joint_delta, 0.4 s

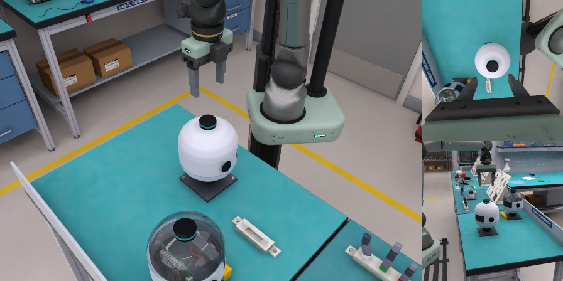R joints 34 4 -9 89 1 86 -83, 355 -290 331, 0 0 -100, -64 77 0, 70. Torso joints 432. Base. Camera 1065 -337 799, -74 6 -67, 8 100 0

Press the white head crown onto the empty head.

done
